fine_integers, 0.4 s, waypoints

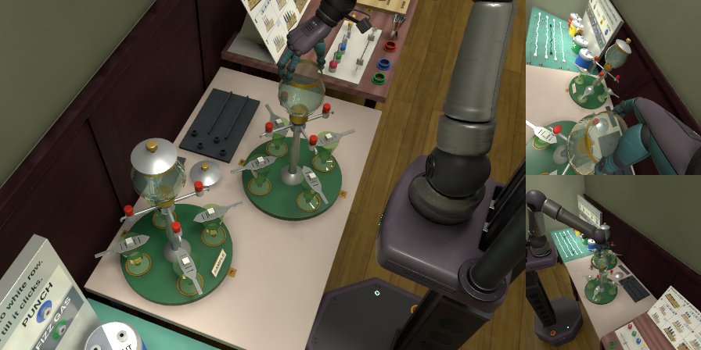R 467 -188 454, 0 0 -100, 59 81 0, 84, tips 14 -3 125, 24 95 126, 6 96 125, -10 41 57, -21 40 52. Base. Camera 143 721 1335, 25 -53 -81, -89 -45 2
46712,-18837,45440,-9695,-29870,-8,8383,1425,-324,12532,2382,9489,12617,568,9628,12535,-952,4118,5722,-2131,4047,5235,0,0,0

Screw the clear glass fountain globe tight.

46623,-18870,45477,-22495,-21996,31,6923,1716,2872,12631,2284,7858,12724,594,8100,12453,-1053,4206,5649,-2161,4223,5075,0,13,4
